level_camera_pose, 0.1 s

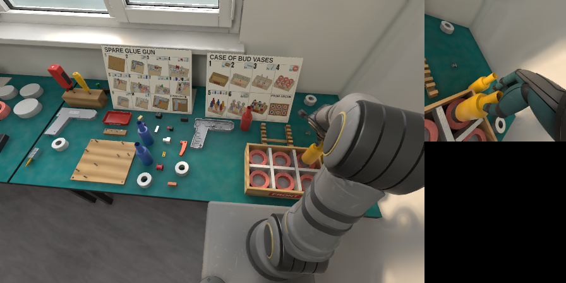R 393 579 365, 1 100 0, 95 -1 32, 17, tips 12 23 104, 17 52 105, 4 53 105. Base. Head 4 57. Camera 770, 0 84 54, 100 0 0
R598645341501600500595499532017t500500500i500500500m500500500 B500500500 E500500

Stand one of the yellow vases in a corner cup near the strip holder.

R598648341500600500595500532002t501517495i499490496m500494498
